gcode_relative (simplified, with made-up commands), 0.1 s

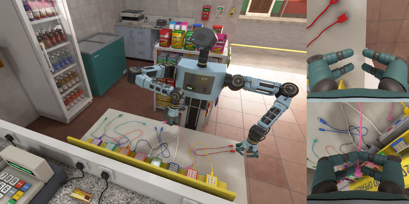R 386 -114 264, 14 -13 -98, 76 65 2, 0, tips 19 -4 107, 19 7 107, -19 13 107, -19 -13 107. L 314 390 95, 0 0 -100, 5 100 0, 16, tips 19 16 109, 19 -16 109, -19 -16 109, -19 16 109. Base. Camera 1124 64 1013, -74 -29 -61, -36 93 0

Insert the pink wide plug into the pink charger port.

T1 G91 G1 X-3.4 Y-6.6 Z24.1 A-1.7 B-1.5 C1.5 S0.0
T2 G91 G1 X0.0 Y0.0 Z0.0 A0.0 B0.0 C0.0 S15.8
